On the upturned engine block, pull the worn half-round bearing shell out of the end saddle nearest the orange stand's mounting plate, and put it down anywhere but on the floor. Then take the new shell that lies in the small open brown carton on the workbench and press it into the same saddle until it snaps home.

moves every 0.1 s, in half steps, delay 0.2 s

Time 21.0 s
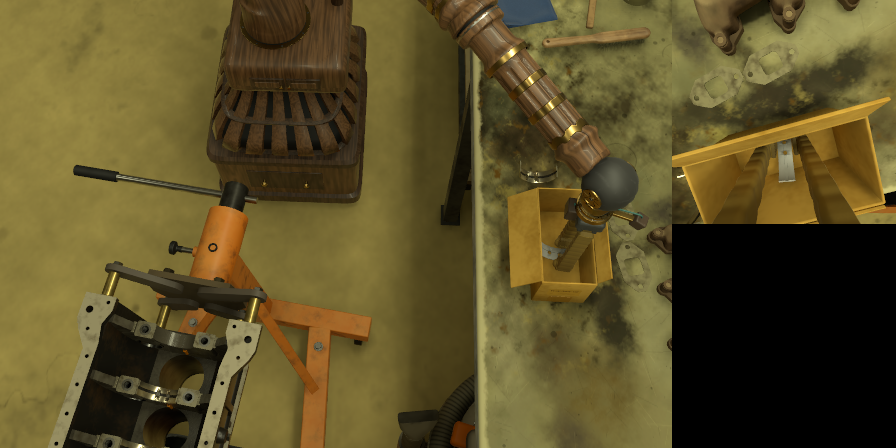C565 R604872403500600500480500402027

R500492500
R500480500
R500462500
R498446499
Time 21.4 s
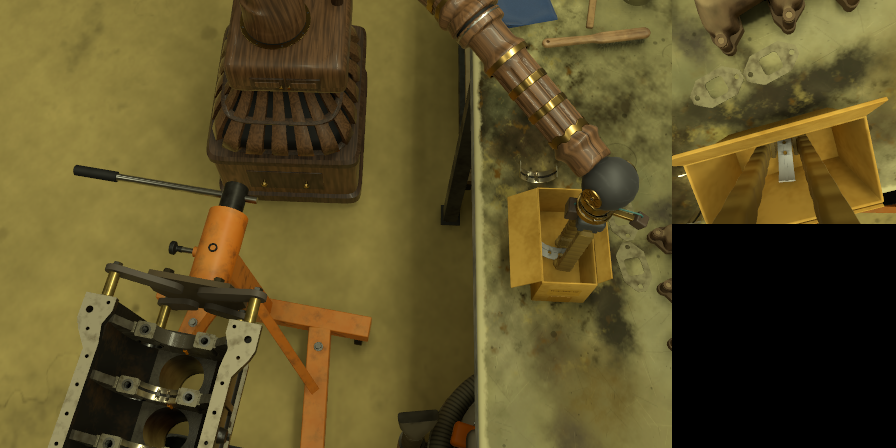C565 R604870403500600500480500402027

R498430499
R500418500
R500416500
R500420500
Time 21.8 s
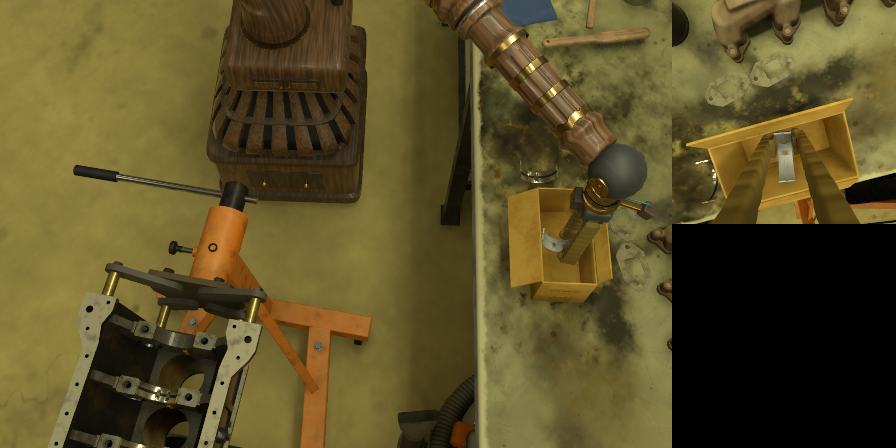C565 R604855403500600500480500402027

R500434500
R499450502
R499468502
R500486500
